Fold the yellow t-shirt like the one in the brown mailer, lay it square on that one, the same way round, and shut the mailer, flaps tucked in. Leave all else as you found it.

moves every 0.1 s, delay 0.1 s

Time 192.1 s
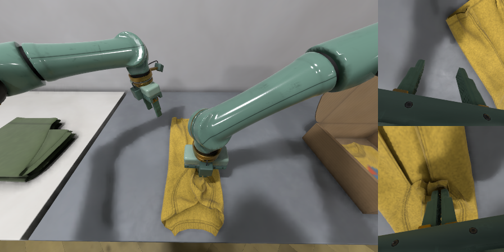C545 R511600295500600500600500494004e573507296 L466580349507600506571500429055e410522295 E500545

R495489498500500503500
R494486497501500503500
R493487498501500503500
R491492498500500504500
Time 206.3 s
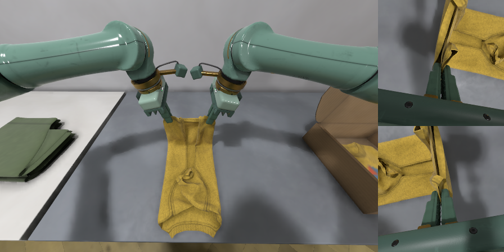C545 R517569326476597510500490600004e596524293 L485570327525596510500511401004e405523293 E500545

R499499499
hold
R500499499501500500500
hold
R500499500
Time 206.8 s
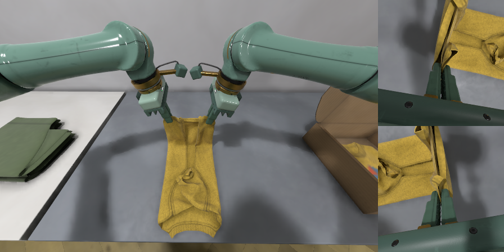C545 R517568326476596510500490599004e596524293 L485570327525596510500511401004e405523293 E500545

hold
B493500500
B479500500
B464500500
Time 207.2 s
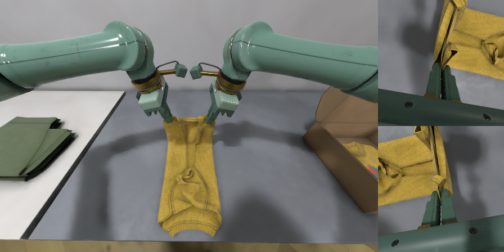C545 R516569326476597509500490600004e596524294 L485570326525596510500510400004e405523293 E500545

B452500500
B447500500
B449500500
B458500500
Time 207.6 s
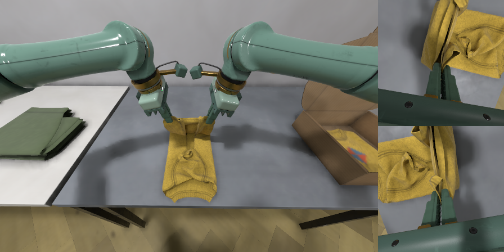C545 R516568326476596510500489599004e596524296 L485570327525596510500511401004e405523296 E500545

B472500499
hold
L500501503
hold
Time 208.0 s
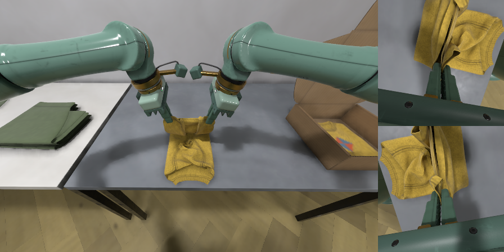C545 R517569326476596510500490599004e596524293 L485570327525596510500510401004e405523292 E500545

hold
hold
hold
hold
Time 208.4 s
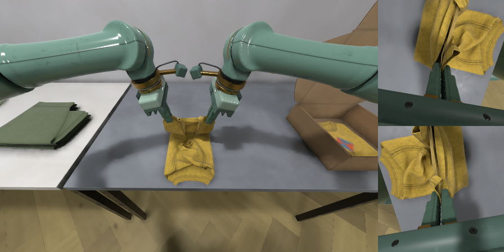C545 R516568326476596510500489599004e596524293 L485570327525596510500511401004e405523293 E500545

hold
hold
R499503494502500500500 L499504494502500500500
R499508489504500500500 L499508489504500500500
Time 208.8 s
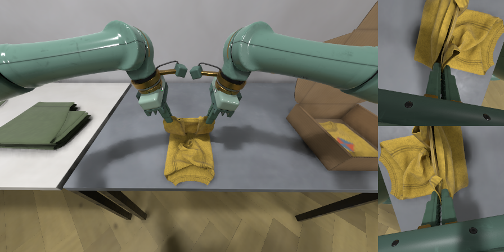C545 R516570325476596512500488599004e596524293 L485571325525596512500512401004e404523293 E500545

R499510486505500500500 L499510485505500500500
R499509485505500500500 L499510485505500500500
R499509486505500500500 L498510486504500500500
R499510486505500500500 L498510487504500500500
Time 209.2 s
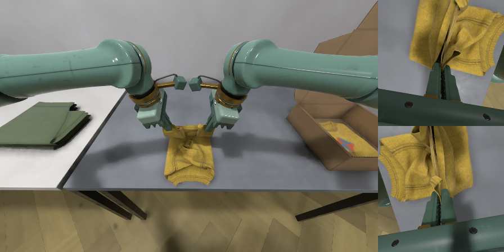C545 R516574319476595519500480598004e599526292 L484575320525595518500519402004e401525291 E500545

R499510486504500500500 L498510486505500500500
R499509486504500500500 L499510486505500501500
R499508488504500500500 L499509488504500501500
R500509490504499500500 L500509490503500500500
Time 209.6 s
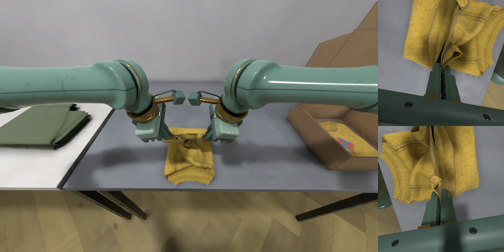C545 R515578314476594525500475597004e600528292 L484580314524594525500525403004e399527290 E500545

R500509491503500500500 L500509491503500500500
R500509491503500500500 L500509491503500500500
R500509490503500500500 L500509490503500500500
R500509490503500500500 L500509490503500500500
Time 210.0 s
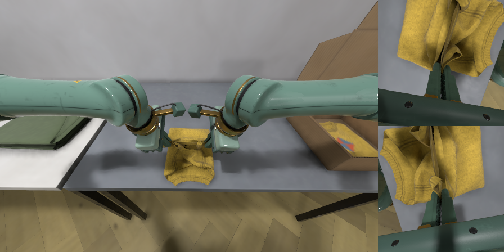C545 R515582311476593528500471596004e600530291 L484583311524593528500529404004e398529290 E500545

R500509491503500500500 L500509491503500500500
R500508491503500500500 L500509491503500500500
R500508490503500500500 L500509491503500500500
R500508491503500500500 L500508491
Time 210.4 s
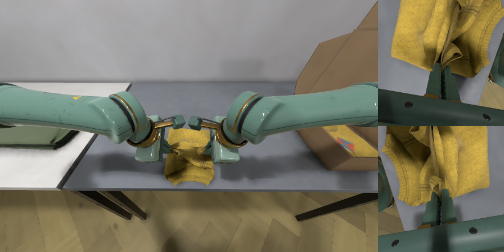C545 R515585307476592532500467594004e600532292 L484587308525591532500533406004e398531290 E500545

R500505494 L500505494501500500500
L500502497
hold
hold
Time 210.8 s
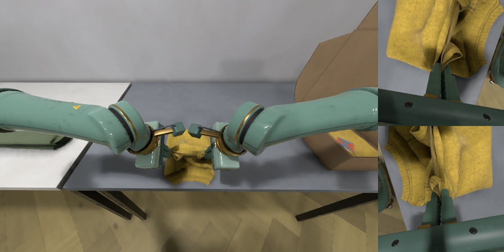C545 R515587306476591533500466594004e600532292 L484589306525591533500534406004e398532290 E500545

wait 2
R500500501 L500499501501500500500 B499500500
R500500502 L500499503 B497500500
R500499503 L500500504 B496500500
R500499505 L500499505 B494500500
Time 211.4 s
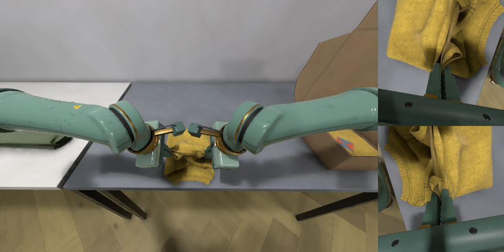C545 R515587307476591533500466594004e600533292 L484589307525591533500534406004e398532291 E500545

R500500508 L500499507 B493500500
R500500508 L499499509 B491500500
R500499509 L499499510 B490500500
R500499511 L500499511 B488500500
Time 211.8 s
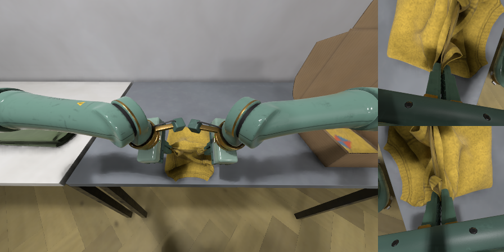C545 R515587311476591533500466594004e600533292 L484589312525591533500534406004e398533291 E500545

R500499512 L500499512 B487500500
R501500513 L500500513 B486500500
R500500514 L500499514 B485500500
R500500515 L500499515 B485500500
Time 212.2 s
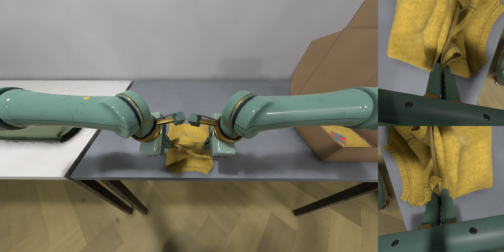C545 R516587316476591533500466594004e600534292 L484589317525591533500534406004e398534291 E500545

R500499516 L500499516 B484500500
R500499517 L500499517 B483500501
R500499516 L500499516 B483500501
R500499516 L500499516 B483500500
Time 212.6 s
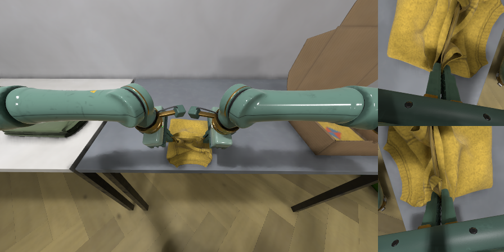C545 R515587323476591533500466594004e599535293 L484589324524591533500534406004e399535291 E500545

R500500517 L500500517 B483500500
R500500517 L500499517 B483500500
R500499516 L500499516 B483500500
R500499515 L500499515 B484500500
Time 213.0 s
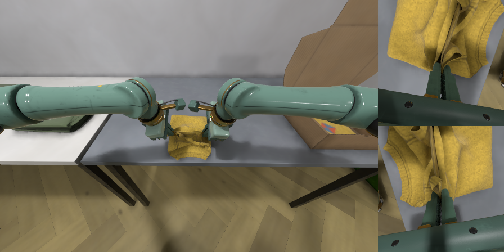C545 R516587331476591533500466594004e598536294 L484589332524591533500534406004e401536293 E500545

R500499515 L500499515 B485500500
R500499514 L500499515 B485500500
R500500513 L500499513 B486500500
R500499512 L500499511 B487500500
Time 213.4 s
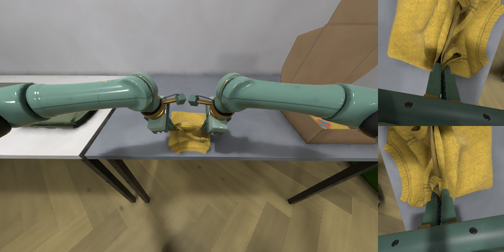C545 R516587337476591533500466594004e596537295 L484589338524591533500534406004e402536294 E500545

R500500511 L500499511 B488500500
R500500510 L500500510 B489500500
R500499508 L500499508 B491500500
R500499507 L499499507 B493500500
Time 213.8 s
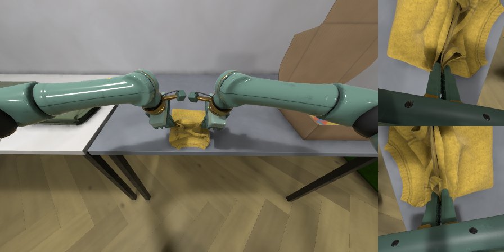C545 R516587341476591533500466594004e595538295 L484589342524591533500534406004e404537294 E500545

R500499506 L500499506 B494500500
R500499504 L500499504 B496500500
R500499502 L500499502 B497500500
hold
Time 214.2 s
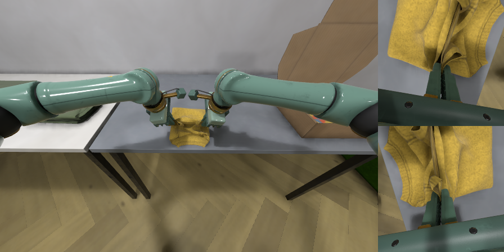C545 R516587343476591533500466594004e594538295 L484589344524591533500534406004e404537294 E500545

hold
hold
hold
R501503497504500500500 L501503497504500500500
R502506494508500500500 L502506495508500500500
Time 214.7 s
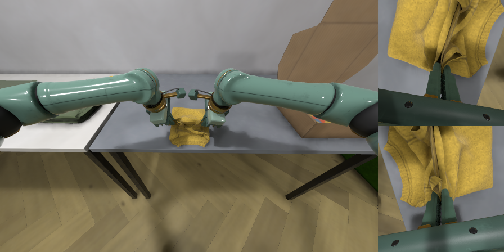C545 R516588343476590537500462593004e595539295 L484590343524590536500537407004e404537294 E500545

R503508493510500500500 L502508493510500500500
R502508493510500500500 L502508493510500500500
R502508493509500500500 L502509494510500501500
R502507493509500500500 L502508494509500500500
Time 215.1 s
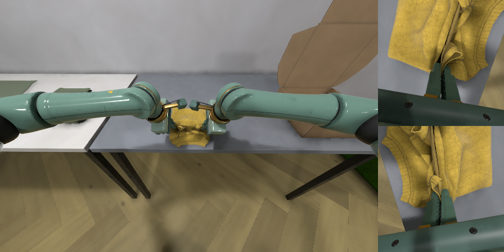C545 R517591340476585547500451587004e598542293 L485593341524585547500549413004e402541293 E500545

R501507494509500500500 L502507494509500500500
R500507495509500500500 L501507494509500500500
R501507495508500500500 L500507495508500500500
R501506495508500501500 L500507495508500500500
